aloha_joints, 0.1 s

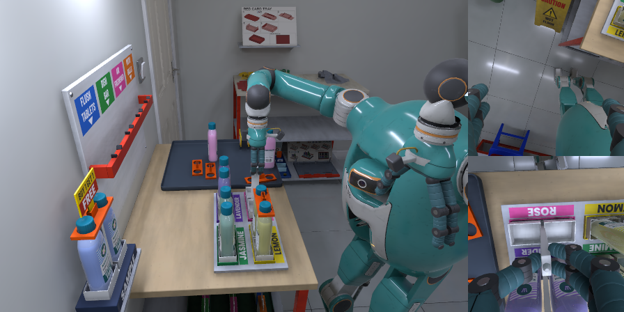R joints 89 77 -60 123 102 -91 -8, 384 -210 161, 2 5 -100, 24 97 5, 5, tips 0 -12 144, 12 10 146, -12 10 146. L joints 14 134 31 123 -37 88 -42, 270 255 316, 0 0 -100, 0 -100 0, 126, tips 0 75 145, 12 -74 147, -12 -74 147. Torso joints 469. Base. Camera 714 594 676, -27 -84 -47, -95 30 0
[0.246, 2.332, 0.546, 2.144, -0.653, 1.537, -0.729, 1.00, 0.000, 0.075, 0.145, 0.012, -0.074, 0.147, -0.012, -0.074, 0.147, 1.560, 1.337, -1.053, 2.151, 1.787, -1.586, -0.141, 0.04, 0.000, -0.012, 0.144, 0.012, 0.010, 0.146, -0.012, 0.010, 0.146, 0.469, 0.000, 0.000, 0.000]

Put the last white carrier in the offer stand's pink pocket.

[0.246, 2.331, 0.546, 2.144, -0.653, 1.537, -0.729, 1.00, 0.000, 0.075, 0.145, 0.012, -0.074, 0.147, -0.012, -0.074, 0.147, 1.545, 1.333, -1.060, 2.156, 1.768, -1.573, -0.138, 0.00, 0.000, 0.000, 0.138, 0.012, 0.001, 0.142, -0.012, 0.001, 0.142, 0.469, 0.000, 0.000, 0.000]
